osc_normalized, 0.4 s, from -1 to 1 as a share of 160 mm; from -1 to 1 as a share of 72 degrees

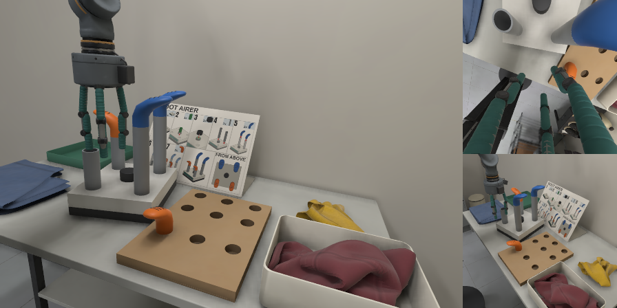R 438 -130 230, 0 -1 -100, 93 -38 1, 66. Base. Camera -56 -584 430, 91 28 -30, 32 -94 8

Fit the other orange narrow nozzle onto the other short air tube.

[-0.051, -0.567, -0.339, 0.000, 0.001, 0.246, -0.02, 0.000, 0.000, 0.000]
